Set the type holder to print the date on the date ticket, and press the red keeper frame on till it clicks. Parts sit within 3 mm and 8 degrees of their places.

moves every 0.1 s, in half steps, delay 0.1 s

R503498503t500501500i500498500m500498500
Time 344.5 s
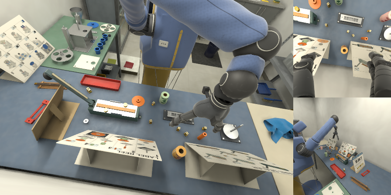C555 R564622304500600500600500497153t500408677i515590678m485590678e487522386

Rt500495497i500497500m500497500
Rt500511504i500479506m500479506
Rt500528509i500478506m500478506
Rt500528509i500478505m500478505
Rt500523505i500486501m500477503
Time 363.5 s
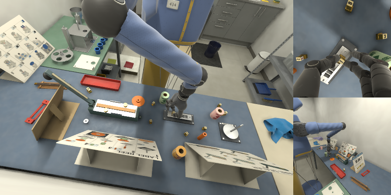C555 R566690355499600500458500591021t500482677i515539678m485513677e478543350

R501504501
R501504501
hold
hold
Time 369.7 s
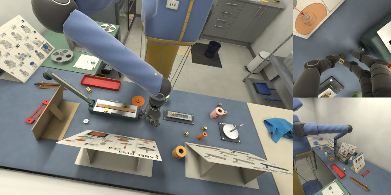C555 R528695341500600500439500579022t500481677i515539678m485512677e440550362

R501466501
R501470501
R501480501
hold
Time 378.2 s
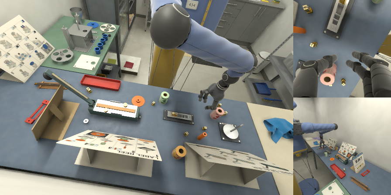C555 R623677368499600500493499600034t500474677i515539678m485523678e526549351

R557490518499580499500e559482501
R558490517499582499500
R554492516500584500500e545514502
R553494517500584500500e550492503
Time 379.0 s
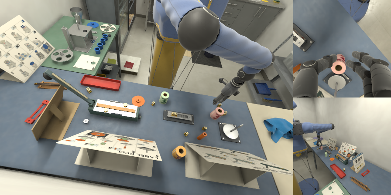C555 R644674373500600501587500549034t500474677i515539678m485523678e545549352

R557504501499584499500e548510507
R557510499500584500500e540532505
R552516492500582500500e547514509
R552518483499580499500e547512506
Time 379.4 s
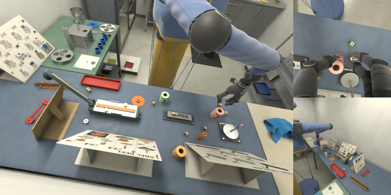C555 R655676373500600501599500490034t500474677i515539678m485523678e556550353

R549522478497578500500e540532507
R546528475497574500500e530552506
R539528474499562499500e524548506
R532528478499548499500
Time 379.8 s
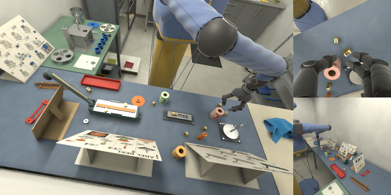C555 R665682367499600501579501439034t500474677i515539678m485523678e565555355

R524522484499530499500
R513528495497514500500
R507514498
R501504501499502499500
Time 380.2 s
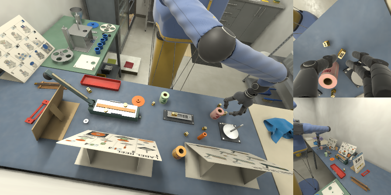C555 R669687364499600500566501425034t500474677i515539678m485523678e569562356

hold
hold
R503516506500498500500
R503536508
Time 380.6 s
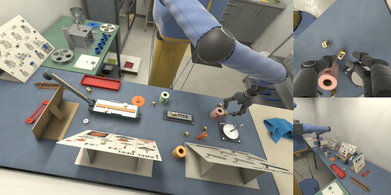C555 R669688364500600500566500425034t500474677i515539678m485523678e569563356

R502544507500498500500
R500538503
R500522500
R500506503
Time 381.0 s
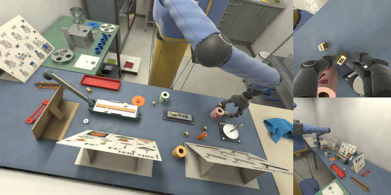C555 R670697365500600501567501425034t500474677i515539678m485523678e570569357

hold
hold
Rt500506500m500497501
Rm500496500
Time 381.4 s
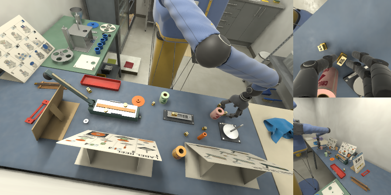C555 R670697365500600500567500425034t500474677i515539678m485523678e570570357

Rt500506500m500495500
Rt500504500m500494499
Rm500494499
Rm500494499
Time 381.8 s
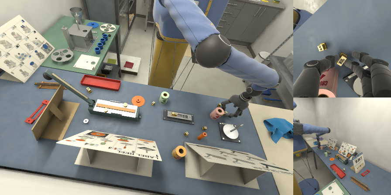C555 R670697365500600500567500425024t500481677i515539678m485516678e570570357

Rt500502499m500494499
Rm500493498
Rt500503498m500494498
hold
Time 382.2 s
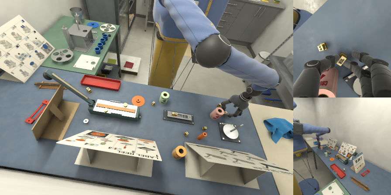C555 R670697365500600500567500425022t500481677i515539678m485513678e570570357

Rt500504498
hold
Rt500505499
R501492501
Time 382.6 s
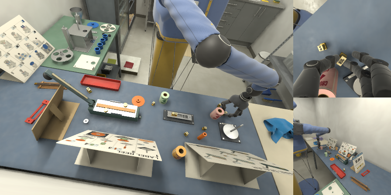C555 R670697365500600500567500425022t500482676i515539678m485513678e570570357

R501486501
R501478501e501482499
R499470501
R499466501
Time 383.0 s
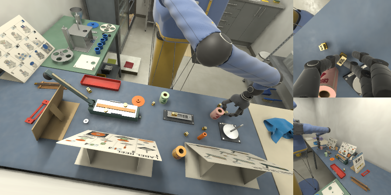C555 R670694365500600500567500425022t500482677i515539678m485514678e570568357

R500468503
R500480503
hold
hold
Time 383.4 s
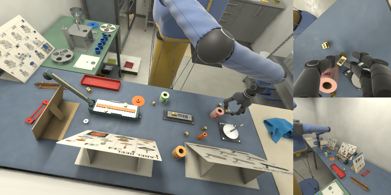C555 R670689365500600500567500425022t500482677i515539678m485514678e569564357

hold
R501476501499494501500
R500452503499486501500
R496428502500470500500
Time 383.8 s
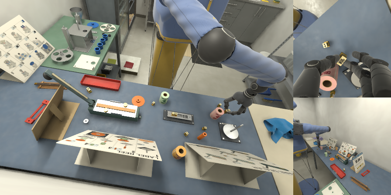C555 R670686365500600500569500427022t500482677i515539678m485514678e569563357

R486420500500456500500e480432492
R466420498500444500500e464424491
R443432496500438500500e445430489
R426454493503436500500e433442489
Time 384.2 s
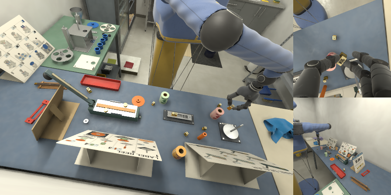C555 R665671365501600499589499454022t500482677i515539678m485514678e565549355

R419470492501434501500
R418486491501430501500
R421496491501430501500
R421506491503428503500e438474496
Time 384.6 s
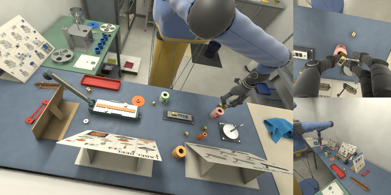C555 R648666362501600500600499502022t500482677i515539678m485514678e550538353

R422508492501428501500e441472499
R423512491501428501500e438476499
R423512491501428501500e439478500
R426512491501428501500e443478501
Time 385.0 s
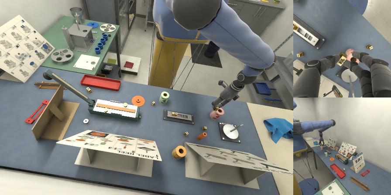C555 R631669360501600501585499552022t500482677i515539678m485514678e537532353

R425512492501428501500e445480503
R423512491501428501500e448476506
R422514492501428501500
R422514492500430500500
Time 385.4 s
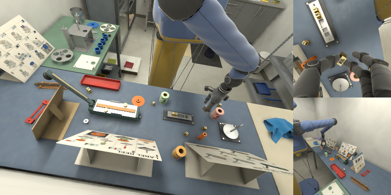C555 R613673358500600501542499591022t500482677i515539678m485514678e523526354

R421512491500430500500
R418512488500434500500e446480510
R415514491500434503500e444486510
R415516491500438503500e421518508
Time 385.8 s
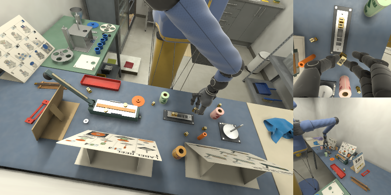C555 R598676355499600501500499600022t500482677i515539678m485514678e514523355

R418520491501444501500e401548508
R428528492500458500500e410560508
R445536494500472500500e428568506
R472536498499484501500e455572501
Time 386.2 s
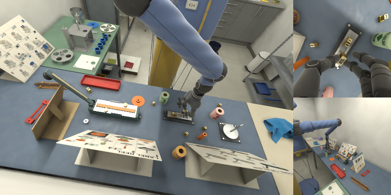C555 R581681353499600501465499594022t500482677i515539678m485514678e496530357

R493534502e480558498
R503520503
hold
hold
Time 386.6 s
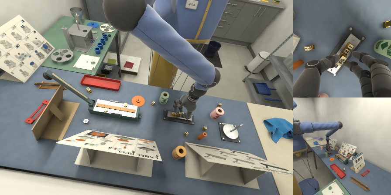C555 R579687353498600501460499592022t500482677i515539678m485514678e491540357

hold
R500500503501500499500
R500504503
R500506503
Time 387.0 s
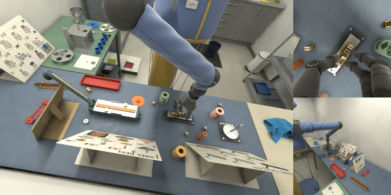C555 R578688353499600501460499592022t500482677i515539678m485514678e490541357

R502504504
R503502503
R503502503
hold
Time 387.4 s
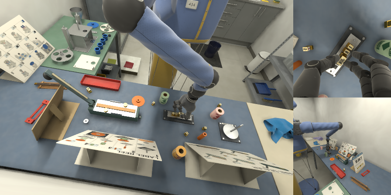C555 R579689353499600501460499592022t500482677i515539678m485514678e490542357

R502502504
R501502501
R501504501
hold
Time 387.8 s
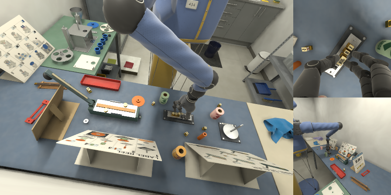C555 R578690353499600501460499592022t500482677i515539678m485514678e490543357

hold
hold
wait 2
R503496503
hold
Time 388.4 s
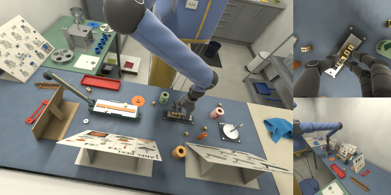C555 R579691353499600501460499592022t500482677i515539678m485514678e490543357

hold
hold
R503500503
R503506503
R501508501
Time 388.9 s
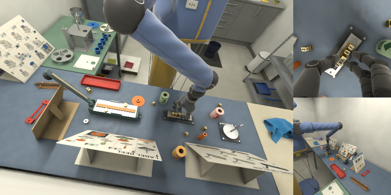C555 R579691353499600501460499592022t500482677i515539678m485514678e491543357

R501506501
hold
hold
R503498503
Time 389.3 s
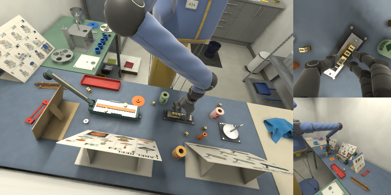C555 R579693353499600501460499592021t500482677i515539678m485514678e491545357

hold
Rt500495500m500503500
Rt500497499
Rt500496499m500503500
